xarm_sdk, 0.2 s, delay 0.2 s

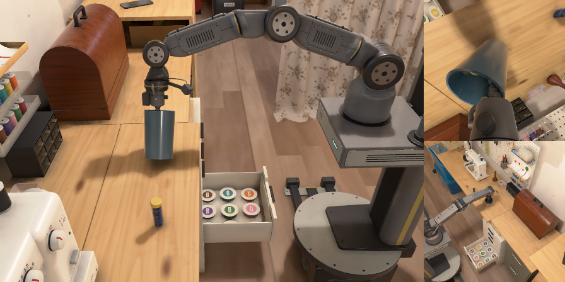R 715 112 872, 3 32 -95, 10 94 32, 40. Base. Camera 572 1005 1470, -1 -80 -60, -100 2 -1
arm.set_servo_cartesian([715.4, 111.8, 872.1, 161.1, 0.0, 174.2])
arm.set_gripper_position(850)
base.move(0.0, 0.0, 0.0)

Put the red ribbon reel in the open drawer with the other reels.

arm.set_servo_cartesian([716.6, 125.5, 870.8, 167.7, 0.1, 174.2])
base.move(0.0, -0.2, 0.0)
